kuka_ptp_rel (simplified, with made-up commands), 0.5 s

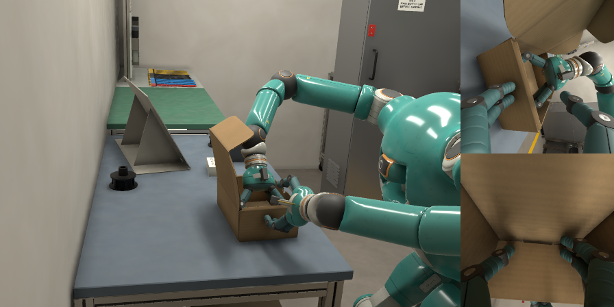R joints 121 50 -99 96 -51 37 32, 497 61 31, -10 62 -78, -96 -27 -10, 72, tips 0 -45 145, 12 44 146, -12 44 146. L joints 68 88 -54 126 -33 15 -91, 475 97 103, 31 -90 -32, -24 -40 88, 72, tips 0 45 145, 12 -43 147, -12 -45 147. Torso joints 371. Base. Camera 696 1137 566, -9 -95 -31, -100 8 5

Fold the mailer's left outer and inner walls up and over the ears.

R: PTP_REL {A1 0.46, A2 -0.86, A3 -0.06, A4 -0.26, A5 -0.12, A6 -0.22, A7 0.82}
R: GRIP(71.9)
L: PTP_REL {A1 0.39, A2 -0.04, A3 -0.25, A4 -0.05, A5 -0.14, A6 -0.03, A7 0.30}
L: GRIP(54.0)
L: SET_index({index_x 0.0, index_y -1.3, index_z -0.8})
L: SET_middle({middle_x 0.0, middle_y 1.0, middle_z -0.8})
